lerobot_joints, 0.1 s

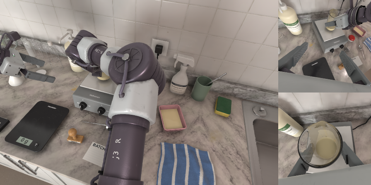R joints 108 -3 -112 73 -55 -14 -25, 696 86 144, 65 15 -75, 23 -97 0, 68. L joints 97 67 -66 128 -72 -1 -60, 521 230 235, 58 -41 -71, -57 -82 0, 104. Torso joints 739. Camera 156 -230 665, 65 17 -74, 29 -96 4
{"right_j1.pos": 108.3, "right_j2.pos": -3.1, "right_j3.pos": -112.2, "right_j4.pos": 73.5, "right_j5.pos": -54.9, "right_j6.pos": -13.9, "right_j7.pos": -24.7, "right_grip.pos": 65, "left_j1.pos": 96.7, "left_j2.pos": 66.8, "left_j3.pos": -66.4, "left_j4.pos": 128.1, "left_j5.pos": -71.8, "left_j6.pos": -1.0, "left_j7.pos": -60.2, "left_grip.pos": 100, "t1.pos": 739.0}

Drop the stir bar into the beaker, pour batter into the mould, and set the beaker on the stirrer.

{"right_j1.pos": 108.4, "right_j2.pos": -2.9, "right_j3.pos": -112.2, "right_j4.pos": 73.3, "right_j5.pos": -54.8, "right_j6.pos": -13.8, "right_j7.pos": -25.0, "right_grip.pos": 57, "left_j1.pos": 96.7, "left_j2.pos": 66.8, "left_j3.pos": -66.4, "left_j4.pos": 128.1, "left_j5.pos": -71.8, "left_j6.pos": -1.0, "left_j7.pos": -60.1, "left_grip.pos": 100, "t1.pos": 739.1}
